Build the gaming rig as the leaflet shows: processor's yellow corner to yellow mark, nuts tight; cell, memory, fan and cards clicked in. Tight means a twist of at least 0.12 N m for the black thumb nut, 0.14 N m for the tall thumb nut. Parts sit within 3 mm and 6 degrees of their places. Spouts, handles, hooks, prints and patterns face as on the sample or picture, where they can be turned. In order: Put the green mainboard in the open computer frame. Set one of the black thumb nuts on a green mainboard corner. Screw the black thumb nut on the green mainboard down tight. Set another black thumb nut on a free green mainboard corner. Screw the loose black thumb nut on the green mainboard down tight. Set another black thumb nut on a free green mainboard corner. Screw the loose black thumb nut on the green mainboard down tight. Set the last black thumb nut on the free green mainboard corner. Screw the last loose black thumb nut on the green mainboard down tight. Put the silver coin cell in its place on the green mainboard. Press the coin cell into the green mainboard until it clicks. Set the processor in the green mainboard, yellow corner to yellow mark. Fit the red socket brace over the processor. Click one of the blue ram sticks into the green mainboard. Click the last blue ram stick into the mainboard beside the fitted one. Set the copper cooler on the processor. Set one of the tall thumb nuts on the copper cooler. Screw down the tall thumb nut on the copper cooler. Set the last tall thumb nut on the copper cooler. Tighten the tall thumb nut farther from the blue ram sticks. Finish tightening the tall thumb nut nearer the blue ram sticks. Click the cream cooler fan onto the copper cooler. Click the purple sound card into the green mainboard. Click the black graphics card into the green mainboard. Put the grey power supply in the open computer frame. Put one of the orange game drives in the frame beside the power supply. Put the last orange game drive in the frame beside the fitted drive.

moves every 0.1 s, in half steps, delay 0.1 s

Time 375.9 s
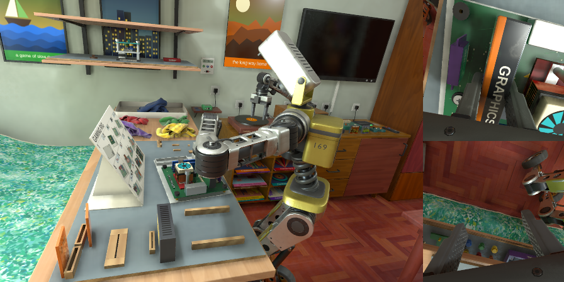C522 R572586587500600500570500428069e632559615 L503617471500600500408500461027e506566399

L500508500
L500512500
L500520500
L500526500
L499530498
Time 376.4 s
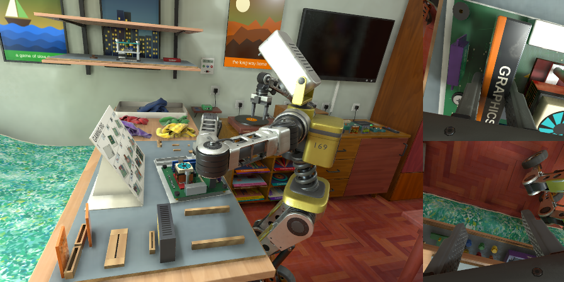C522 R572587587500600500570500428069e632559615 L504617471500600500408500461027e506567399

L499534498
L499534498
hold
L500524500
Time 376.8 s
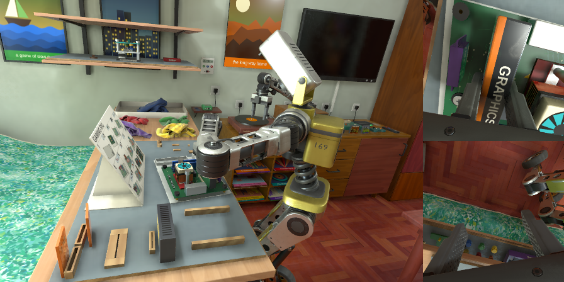C522 R572587587500600500570500428069e632559615 L504617471500600500408500461027e506567399

L500514500
L500506500
L500500500
hold
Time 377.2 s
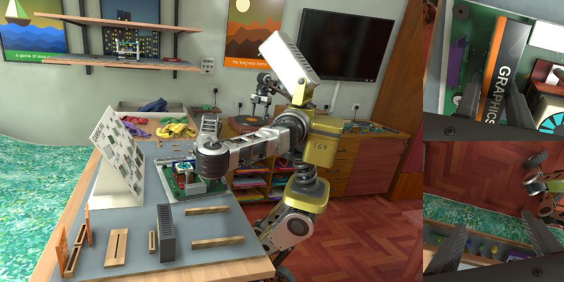C522 R572587587500600500570500428069e632559616 L504617471500600500408500461027e506567399

hold
L500502500499500498511
hold
L500500500
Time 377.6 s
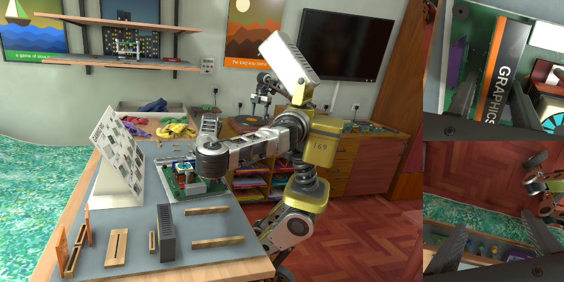C522 R572586587500600500570500428069e632559616 L503617471500600500408500461038e506567399

hold
L500494500
L500468500
L497440495
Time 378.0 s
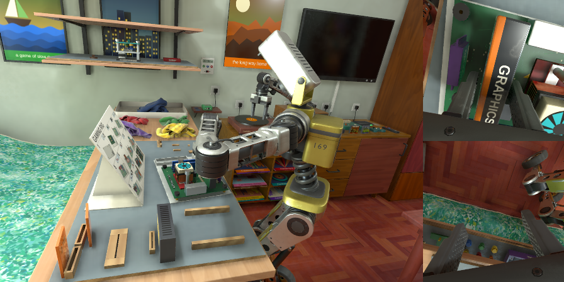C522 R572587587500600500570500428069e632559616 L503614471500600500408500461038e506566399

L489426466498502501500
L477430431495504498500
L465454400492504497500
L459480382492506497519
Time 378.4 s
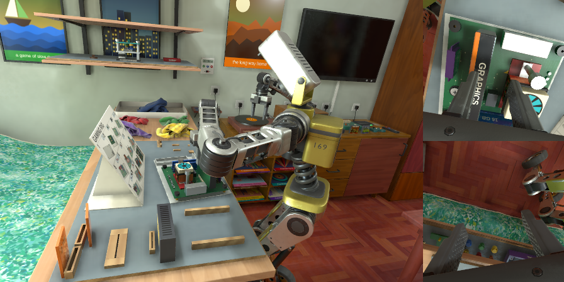C522 R572587587500600500570500428069e632559615 L499601458501600497407500463038e513562390

L457496374490506498500
L457500372488506497500
L455502373488506497500
L455502373489508496500
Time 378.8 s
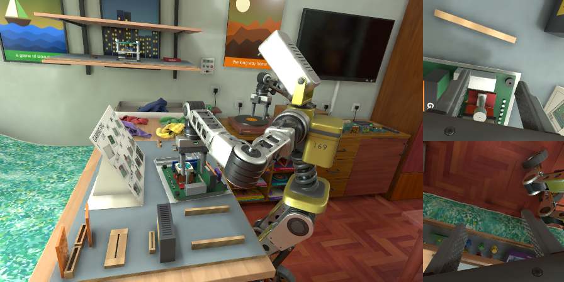C522 R572587587500600500570500428069e632559615 L490600430503599490406500467057e529560379

L457502372489508496500
L456502375490506498500
L457506383490506498500e525500486
L463512396491504500500e516504492
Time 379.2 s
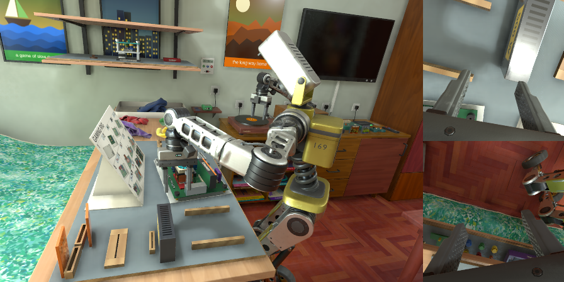C522 R572586587500600500570500428069e632559615 L481601404506598483404501472057e537559375

L473526427494504501500
L483534457496502500500
L492524482
hold
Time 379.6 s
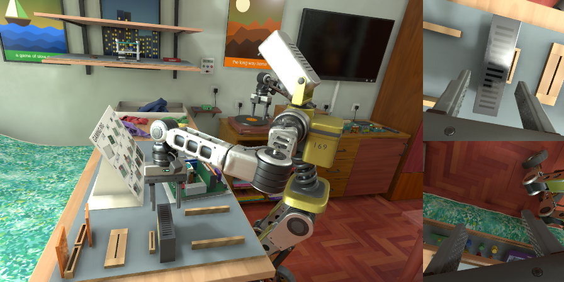C522 R572587587500600500570500428069e632559615 L477606393506598480404500473057e539559374

hold
hold
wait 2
L499502503
hold
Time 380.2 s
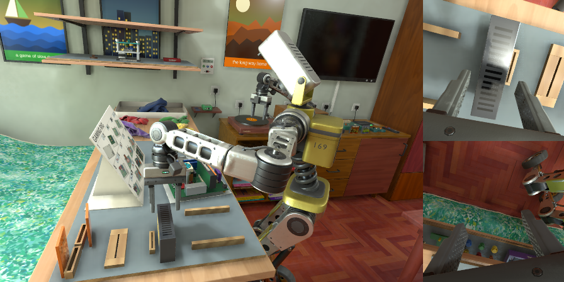C522 R572587587500600500570500428069e632559615 L477606393505598480404500473057e539559374

hold
hold
L500520500
L499540498
L501552497
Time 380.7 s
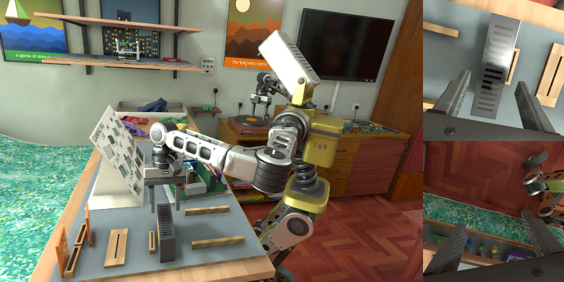C522 R572587587500600500570500428069e632559615 L477609393505598480404500473057e539559374

L500554500
L500546500
L500532500
L500516500
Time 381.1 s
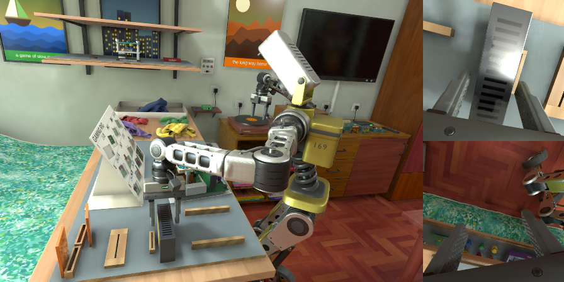C522 R572587587500600500570500428069e632559615 L476619393506598480404500473057e539559374

L501506502
hold
L500500500500500500460
L499500498500500500460
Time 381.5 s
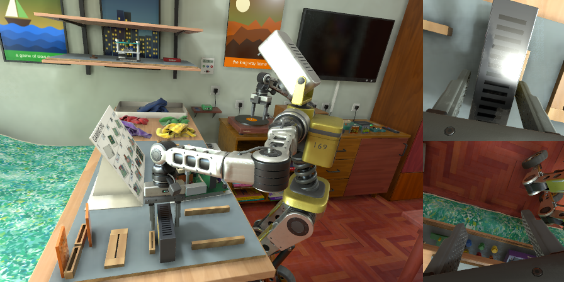C522 R572587587500600500570500428069e632559615 L477621393505598480404500473052e539559374

L499500498500500500460
hold
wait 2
L496472506500504500500
L491446519502508499500
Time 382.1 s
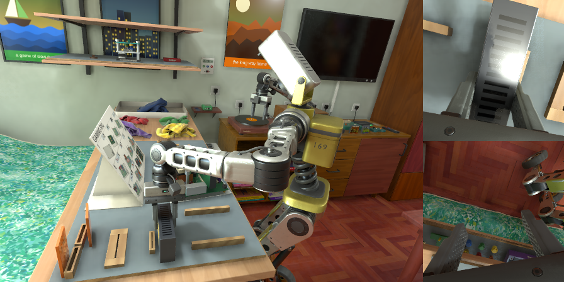C522 R572587587500600500570500428069e632559615 L476619393506598480403500474040e539559374

L480436551503514501500
L469440580502518499500
L461454597502524499500
L461464602503526501500
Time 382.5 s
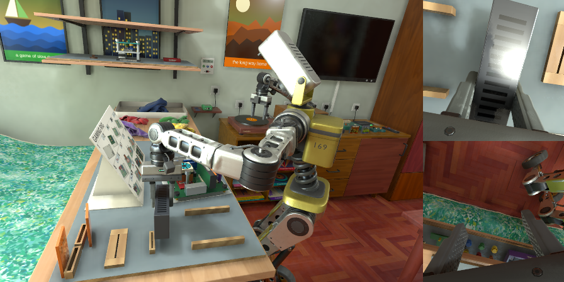C522 R572587587500600500570500428069e632559615 L470608408504598482401501487040e529561379

L465470602503530501500
L467470601503532501500
L468472603503532501500e435500554
L473472603503532501500e436494558
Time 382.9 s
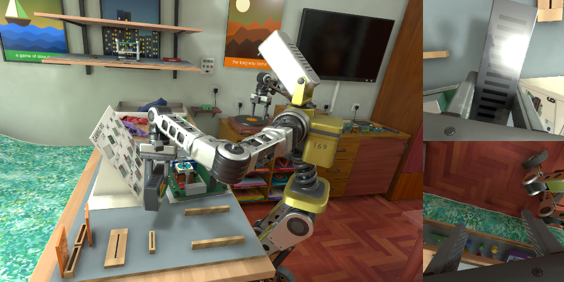C522 R572586587500600500570500428069e632558615 L463603430499599483401501510040e514562390

L477472603503534501500e440494561
L481472601501536502500e448496564
L483470602501536502500e454490567
L488470603501536502500e456478571
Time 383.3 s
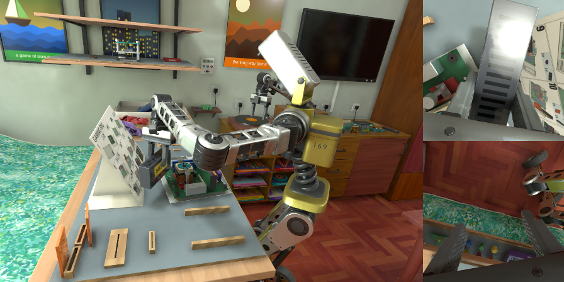C522 R572587587500600500570500428069e632558615 L458597452495599485407500535040e503561404

L495472604501536502500e462468570
L498472605501536502500e468464570
L501472603501536502500e474460572
L508472602499534503500e479462574
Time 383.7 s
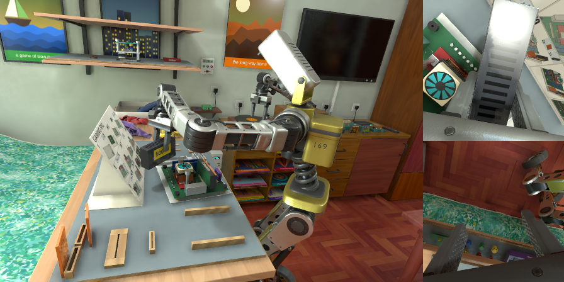C522 R572587587500600500570500428069e632558615 L457592474491599488420500559040e496554419

L513474604499534503500e482470576
L515478605499534503500
L517490604499532503500
L519506604497530503500
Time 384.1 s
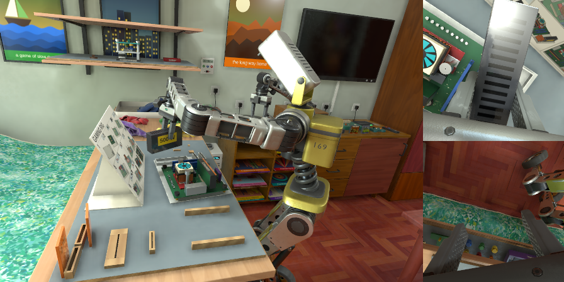C522 R572587587500600500570500428069e632559615 L460589497486599490437499577040e492549436

L518530595497530503500
L514554584497528503500
L510574559499524503500
L506582537499520503500
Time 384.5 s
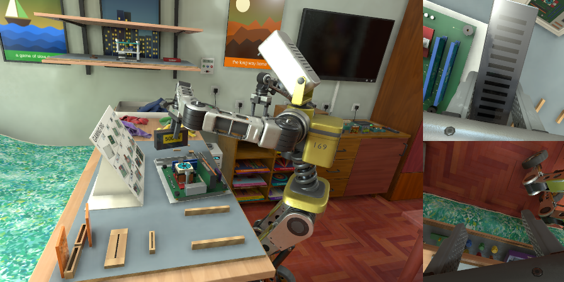C522 R572587587500600500570500428069e632559616 L463600515483598491454500589040e491553450

L503574516499514503500
L503554505498510501500
L500528500
hold
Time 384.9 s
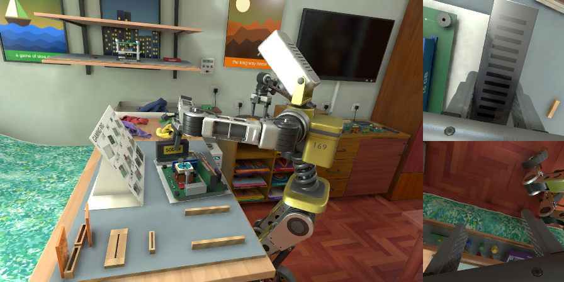C522 R572587587500600500570500428069e632559615 L464613517482598492461500592040e491559451

L500494500501500502500
hold
hold
hold
hold
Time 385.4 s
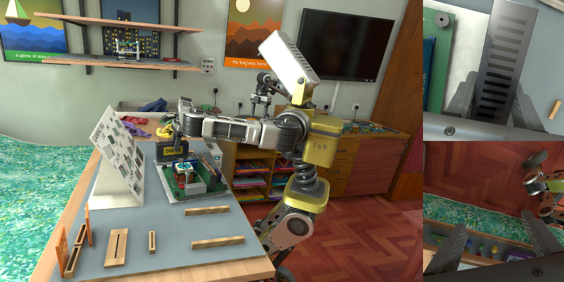C522 R572587587500600500570500428069e632559615 L464613517481598492461500592040e491559451

L502494499
hold
L501494497
hold
L502494499
hold
L501496502
L501500502499500503500
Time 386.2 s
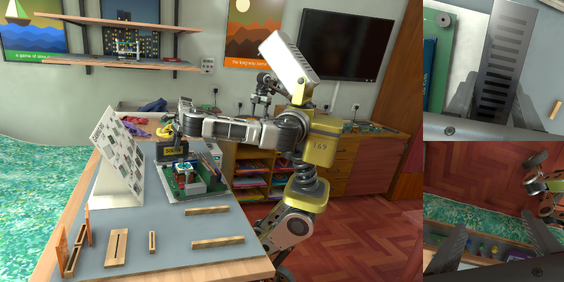C522 R572587587500600500570500428069e632559615 L464613517481598492461500592040e491559451

L503504501
L503504501
L502504499
L500504500
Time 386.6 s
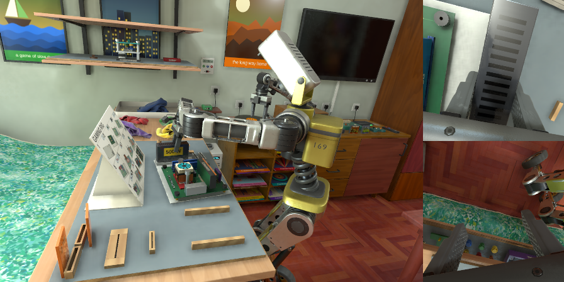C522 R572587587500600500570500428069e632559615 L464615517480598492461500592040e491560451

L500506500
L500506500
L502506499
L502506499
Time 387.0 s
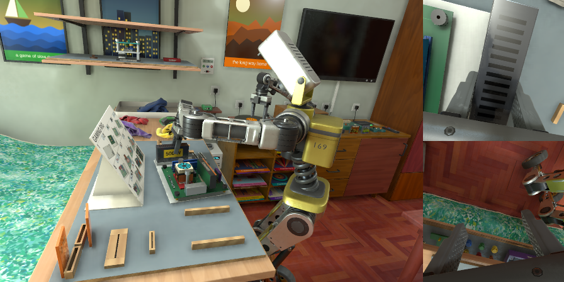C522 R572587587500600500570500428069e632559615 L464617517481598492461500592040e491561451

L500506500
L500504500
L500502500
hold
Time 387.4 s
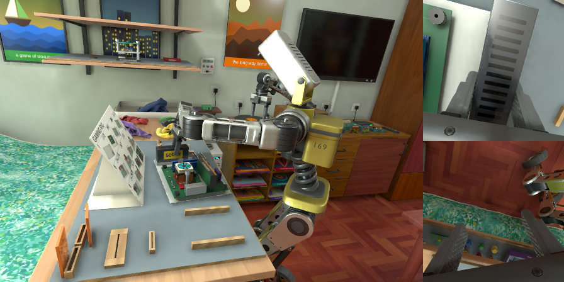C522 R572587587500600500570500428069e632559615 L464619517481598492461500592040e491562451

hold
L500496500
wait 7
L500500500500500500511
hold
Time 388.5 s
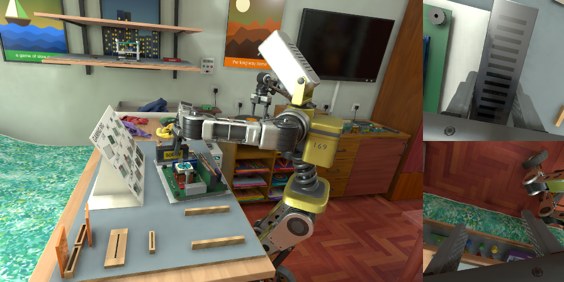C522 R572587587500600500570500428069e632559615 L464618517481598492461500592051e491562451

hold
hold
L502494499
L502468499
L500438496
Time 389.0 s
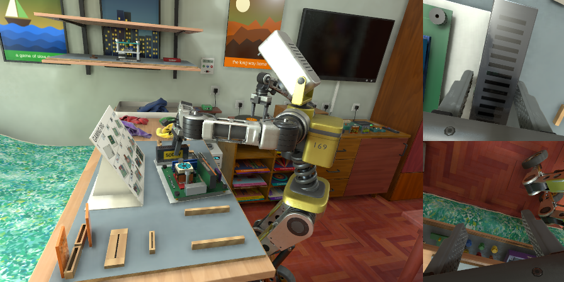C522 R572587587500600500570500428069e632559615 L464616517481598492461500592051e491561451

L497408479
L491394458499498503500
L485404425
L479426397497498503535
